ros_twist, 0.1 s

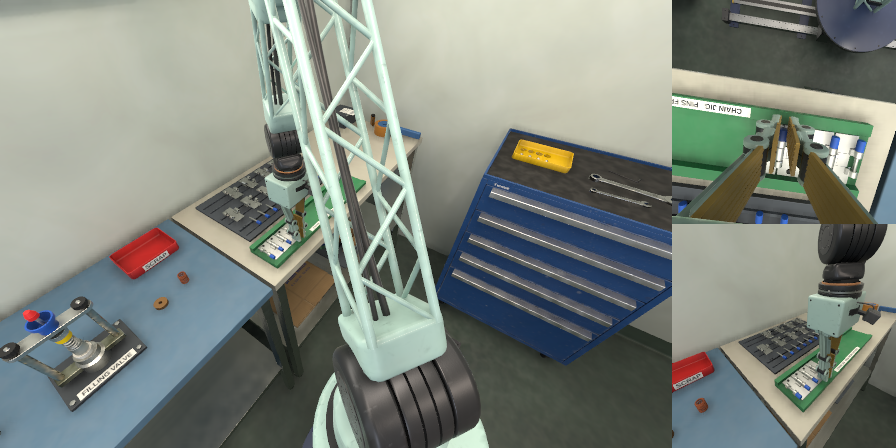R 513 -321 43, 0 0 -100, -3 100 0, 10. Camera 27 143 726, 42 -58 -70, -81 -58 0

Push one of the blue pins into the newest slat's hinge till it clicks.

twist: {linear: {x: -0.009, y: -0.007, z: -0.005}, angular: {x: 0.00, y: 0.00, z: 0.00}}
gripper: {position: 0.000}
